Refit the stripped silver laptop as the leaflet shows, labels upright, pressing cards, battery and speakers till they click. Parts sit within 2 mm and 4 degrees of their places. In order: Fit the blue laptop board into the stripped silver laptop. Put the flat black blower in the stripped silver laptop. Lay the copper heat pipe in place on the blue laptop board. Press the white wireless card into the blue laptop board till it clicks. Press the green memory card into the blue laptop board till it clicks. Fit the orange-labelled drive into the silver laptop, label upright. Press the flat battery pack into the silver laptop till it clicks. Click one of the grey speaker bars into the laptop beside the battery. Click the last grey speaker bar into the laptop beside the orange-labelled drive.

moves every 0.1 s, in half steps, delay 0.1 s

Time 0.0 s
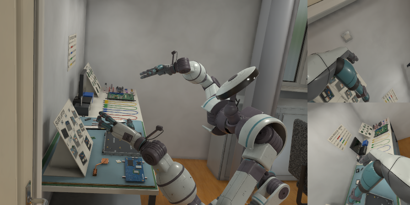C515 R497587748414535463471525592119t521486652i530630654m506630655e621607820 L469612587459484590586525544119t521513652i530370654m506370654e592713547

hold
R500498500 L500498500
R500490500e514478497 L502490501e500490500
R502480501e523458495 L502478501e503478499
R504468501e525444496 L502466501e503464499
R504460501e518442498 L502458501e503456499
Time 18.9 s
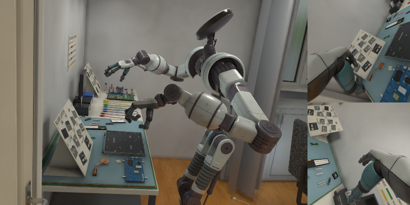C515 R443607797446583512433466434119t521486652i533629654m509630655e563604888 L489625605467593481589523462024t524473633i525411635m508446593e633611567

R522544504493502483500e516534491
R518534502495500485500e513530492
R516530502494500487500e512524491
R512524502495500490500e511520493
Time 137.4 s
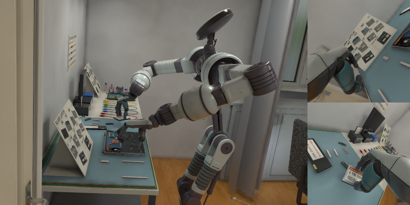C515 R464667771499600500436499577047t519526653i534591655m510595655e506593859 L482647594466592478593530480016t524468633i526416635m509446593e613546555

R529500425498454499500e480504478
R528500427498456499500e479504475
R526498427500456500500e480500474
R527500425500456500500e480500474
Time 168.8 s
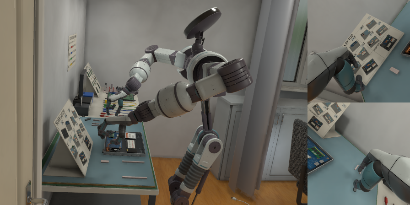C515 R446664769492600497406491467021t521529653i523587654m509554592e508565879 L458647601465591480592530475016t524468633i526416635m509446593e586545555

R464512564504496489500
R471508551503498491500t500497500
R482506534e516504510
R489502524e513512505
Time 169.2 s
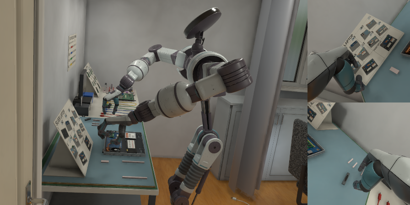C515 R439666781500600499407499464025t521527653i522589655m509555593e515563883 L458648601465592480592530475016t524468633i526416635m509446593e586545555

R496502511503500499500e509510505
hold
hold
hold
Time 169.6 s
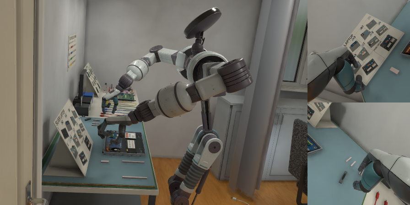C515 R438666783500600500407500464025t521527653i522589655m509555593e516565884 L458647601465592480592530475016t524468633i526416635m509446593e586545555

R500500500
hold
hold
R503508491
R507516481
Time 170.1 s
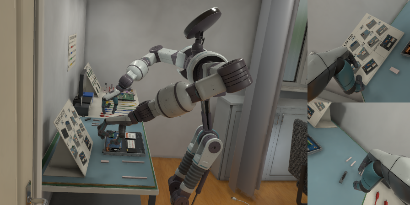C515 R438666783500600500407500464025t521527653i522589655m509555593e516565884 L458648601465592480592530475016t524468633i526416635m509446593e586546555

R512530466
R517538459
R517546459500502500500
R513546469e468524478
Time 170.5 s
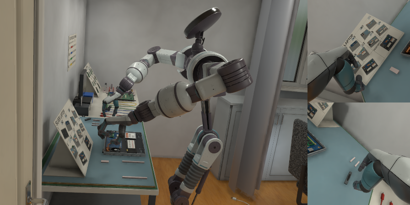C515 R441671778500600501407501464025t521527653i522589655m509555593e512568881 L458648601465592480592530475016t524468633i526416635m509446593e586546555

R506540483e478518486
R502530494e488512492
R500520500
R500512500
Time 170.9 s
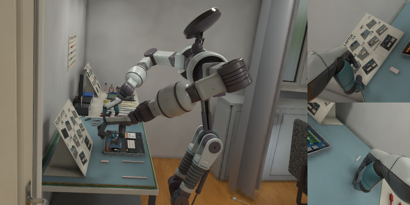C515 R442680773501600501406501465025t521527653i522589655m509555593e507572878 L458648601465592480592530475016t524468633i526416635m509446593e586545555

R500508500
hold
hold
Rt500504500i500499500
Rt500505500
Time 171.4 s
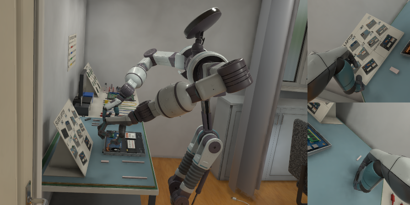C515 R442681773500600500406500465025t521527653i522590655m509555593e506573877 L458648601465592480592530475016t524468633i526416635m509446593e586546555

hold
Rt500505500
hold
Rt500506500
Rt501506500
Rt501507500
Rt501507499
Rt501508499
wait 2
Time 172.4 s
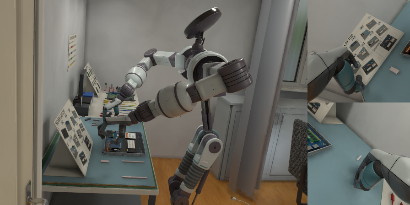C515 R443680773501600501406501465022t521530654i522590655m509555593e506572877 L458648601465592480592530475016t524468633i526416635m509446593e586545555

R499506502499500502500t501506500
Rt501505499i501493499m500500499
Rt502514496i502484497m500499496
Rt503522493i504477494
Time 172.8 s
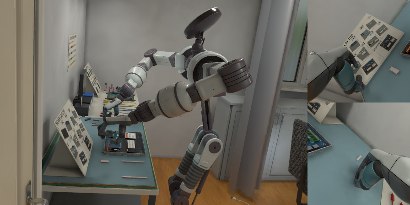C515 R443680773500600500406501465018t521533654i522589655m509555593e507572878 L458648601465592480592530475016t524468633i526416635m509446593e586546555

Rt503524493i504478494m500500496
Rm500500496
Rm500500496
Rm500500496
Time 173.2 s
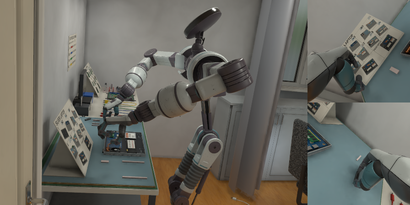C515 R442680774500600500406500465017t521533654i523585655m509554588e507573878 L458648601465592480592530475016t524468633i526416635m509446593e586545555

hold
Ri502479494m500500496
R500504500
R500502500m500500496
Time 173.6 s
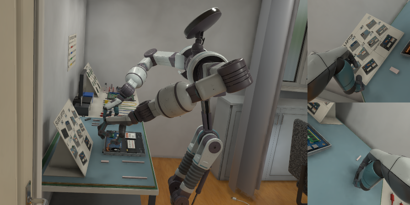C515 R442680773500600500406500465017t521533654i523585655m509554583e507573878 L458648601465592480592530475016t524468633i526416635m509446593e586545555

R498498499
R498492499m500501498
R500488500
R502484501
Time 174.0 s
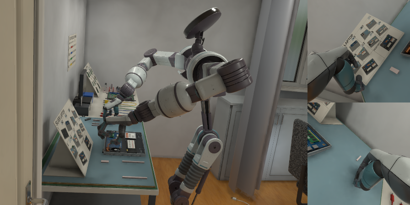C515 R442680773500600500406500465017t521533654i522585654m509555579e507572878 L458648601465592480592530475016t524468633i526416635m509446593e586545555

R502482501
R500482500
R500488500
hold
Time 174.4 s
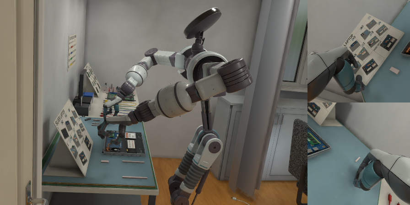C515 R442676773500600500406500465017t521533654i522585654m509555579e508571879 L458647601465592480592530475016t524468633i526416635m509446593e586545555

hold
hold
hold
R500492500
R501482498
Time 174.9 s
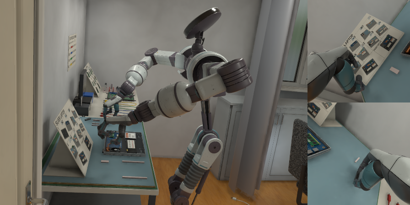C515 R442676773500600500406500465017t521533654i522585654m509555579e508571879 L458647601465592480592530475016t524468633i526416635m509446593e586545555

R504470489500496500500e498482499
R509464476500490500500
R516470448500484500500
R524482426500480500500
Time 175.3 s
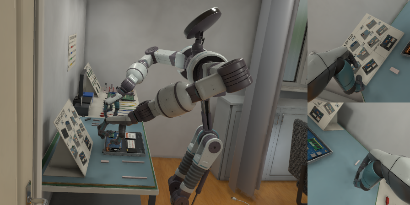C515 R444669770500600500408500461017t521533654i522585654m509555579e508568879 L458647601465591480592530475016t524468633i526416635m509446593e586545555

R531494409501476498500e443498458
R532498405501472498500e438496452
R532500405500468500500e438496448
R534502406498468499500e440498447
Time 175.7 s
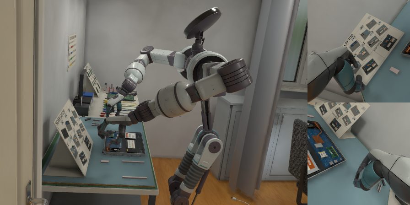C515 R449668753500600501416500446017t521533654i522585654m509555579e498567872 L458648601465592480592530475016t524468633i526416635m509446593e586545555

R531500407498466499500e442496443
R531498409498466499500e442492441
R530500411500464500500e444490437
R531502413500464500500e443490433
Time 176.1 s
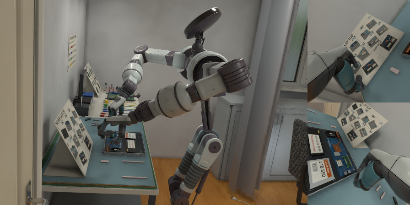C515 R456668734500600500431500428017t521533654i522585654m509555579e486566860 L458647601465592480592530475016t524468633i526416635m509446593e586545555

R529498413500462500500e445484429
R531500413498462499500e447482424
R530498411498464499500e447478417
R530500411498464499500e449474412
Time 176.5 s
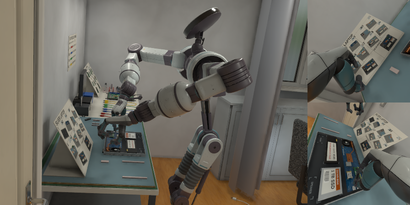C515 R462668717499600500452500412017t521533654i522585654m509555579e475564846 L458647601465592480592530475016t524468633i526416635m509446593e586545555

R532502412500464500500e449472405
R530500411500464500500
R532500410499466497500
R531498407498466499500
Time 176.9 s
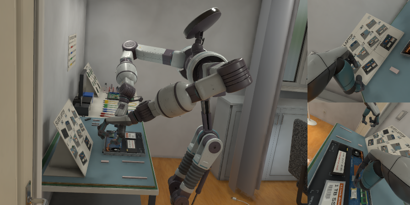C515 R468668699499600500475500403017t521533654i522585654m509555579e464558826 L458648601465592480592530475016t524468633i526416635m509446593e586545555

R533498408500468500500e469460380
R533498408500470500500e473454374
R530498411500474500500e482458379
R529502419498478499500e488470392
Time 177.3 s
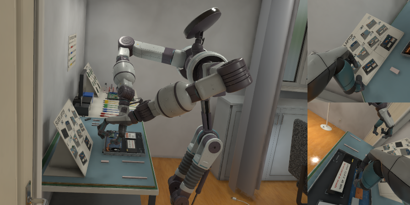C515 R474668681499600500497500400017t521533654i522585654m509555579e458550803 L458647601465592480592530475016t524468633i526416635m509446593e586545555

R524500428498484499500e494488417
R521502442498488499500e495512443
R516506455500492500500e495538473
R512508466e494552494
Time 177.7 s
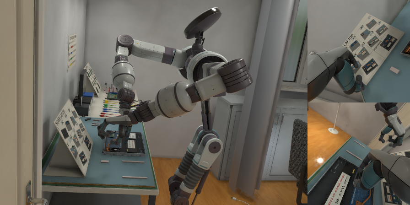C515 R479669667500600500508500400017t521533654i522585654m509555579e456547784 L458648601465592480592530475016t524468633i526416635m509446593e586545555

R507510481e495552507
R503512492e496544511
R501508498e498526512
R500504500e500512506
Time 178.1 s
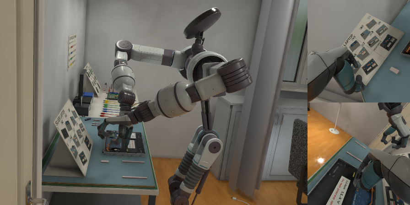C515 R480671663499600500509500400017t521533654i522586654m509555579e455556784 L458648601465592480592530475016t524468633i526416635m509446593e586545555

Re501502503
hold
hold
hold
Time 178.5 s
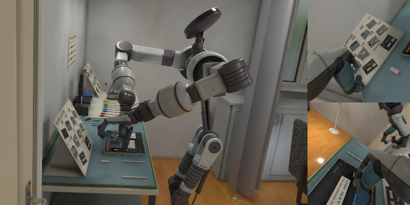C515 R480671663499600500509500400017t521533654i522585654m509555579e455557784 L458648601465592480592530475016t524468633i526416635m509446593e586545555

hold
R508500501e499514508
R521500501e500534519
R539500503e501556528
R553498506
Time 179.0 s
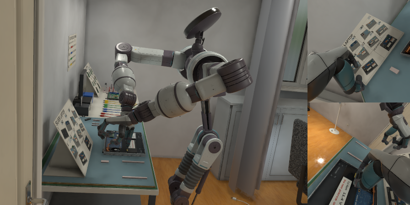C515 R483671663500600500509500400017t521533654i522585654m509555579e455560786 L458648601465592480592530475016t524468633i526416635m509446593e586545555

R566500507499500497500
R568500505
R566506505
R560510505
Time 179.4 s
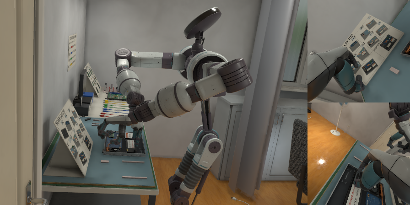C515 R496671665501600500509499400017t521533654i522585654m509555579e455570789 L458648601465592480592530475016t524468633i526416635m509446593e586545555

R541518504
R523524502
R506522500
R502518501
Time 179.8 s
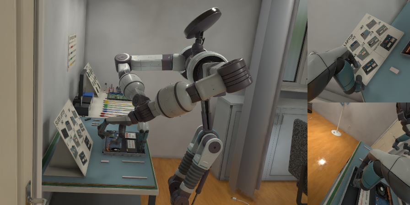C515 R503674665501600500509499400017t521533654i522586654m509555579e456578790 L458647601465592480592530475016t524468633i526416635m509446593e586545555

hold
hold
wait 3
R500504500
R500508500502500501500
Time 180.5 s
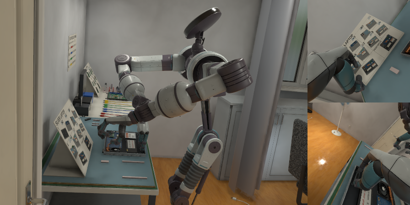C515 R503676665501600500509499400017t521533654i522586654m509555579e457580790 L458648601465592480592530475016t524468633i526416635m509446593e586546555

R500510500
R500510500e498498493
Re499498497
hold
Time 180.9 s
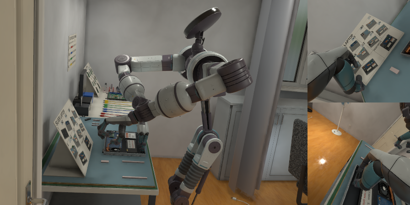C515 R503677665500600500509500400017t521533653i522586655m509555579e456581789 L458648601465592480592530475016t524468633i526416635m509446593e586545555

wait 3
R500508500
R500510500
R500514500
R500518500
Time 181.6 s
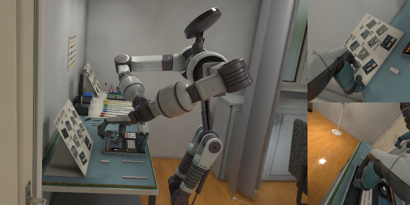C515 R503678665500600500509500400017t520533653i522586655m509555579e456580788 L458647601465592480592530475016t524468633i526416635m509446593e586545555

R500520500
hold
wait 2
R499512502
R499506502
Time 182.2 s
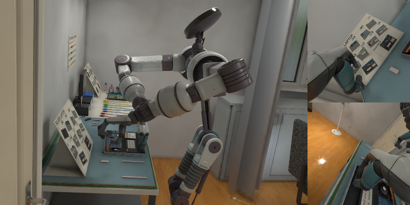C515 R503678665500600500509500400017t520533653i522586655m509555579e457581788 L458648601465592480592530475016t524468633i526416635m509446593e586546555

R500502500
R500498500
hold
hold
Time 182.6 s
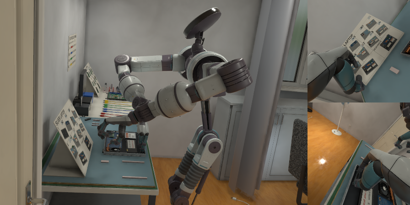C515 R503678665500600500509500400017t520533653i522586655m509555579e456581789 L458648601465592480592530475016t524468633i526416635m509446593e586545555

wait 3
R500500500
Rt502516495i502485496m500500503
Rt501502499i500497499m500498508
Rt501493500i499505500m500498510
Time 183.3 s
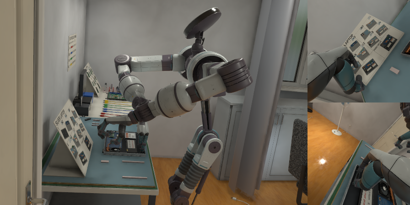C515 R503678665501600500509500400017t520533653i522586655m509555579e456581789 L458647601465592480592530475016t524468633i526416635m509446593e586545555

Rt501491500i499506500m500500508
Rt501491500m500501506
Rt500496500m500500503
Rm500500503
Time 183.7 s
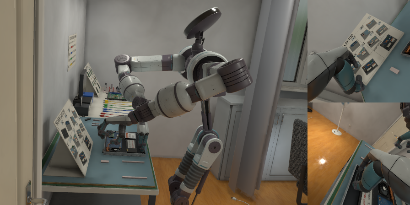C515 R503678665500600500509500400027t521525653i522591655m509554590e456581789 L458647601465592480592530475016t524468633i526416635m509446593e586545555

hold
R500498500m500501501
R500492500
R500482500
R497474501
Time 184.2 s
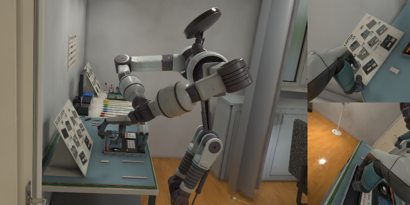C515 R503677665500600500509500400029t521524653i522592655m509554593e456580789 L458648601465592480592530475016t524468633i526416635m509446593e586545555

R487464500
R475456498
R465458496e496440501
R461468497e496444499
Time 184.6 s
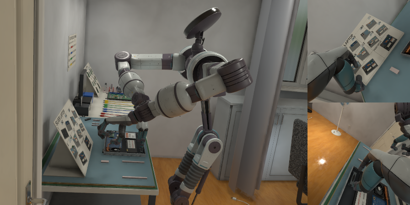C515 R501670665500600500509500400029t521524653i522592655m509554593e456574789 L458647601465592480592530475016t524468633i526416635m509446593e586545555

R469482497
R480490497
hold
hold
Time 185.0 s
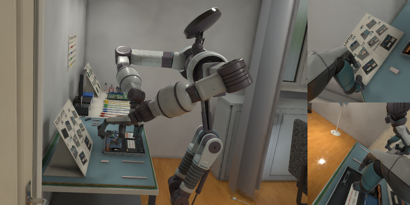C515 R494666664500600500509500400029t521524653i522592655m509554593e455566789 L458648601465592480592530475016t524468633i526416635m509446593e586545555

hold
hold
R492500510t500502500i500499500
R481498523500502500500i500498500
R466496543499504502500t501507499i501493499m500500498
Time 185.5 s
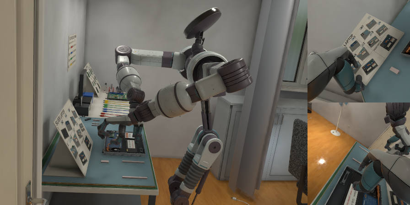C515 R494665665500600500509500400028t521524653i522592655m509554593e455565790 L458648601465592480592530475016t524468633i526416635m509446593e586545555

R452492563498506506500t500501500i500500501m499500500
R436490583495508507500t500505500i500496500m500500499e518478598
R424490598495510509500t500498500i500501500m500500501e526474611
R422490604497512509500t500498500
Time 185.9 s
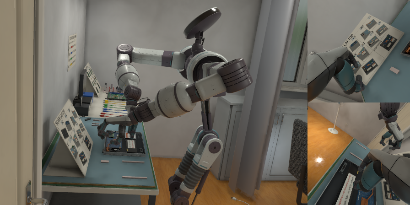C515 R485664676497600499505499400023t522528653i522589655m508554592e457562804 L458648601465592480592530475016t524468633i526416635m509446593e586545555

R420492605497514509500i500502500
R421492603497516508500
R421494603497516508500
R421494603497516508500e550482597
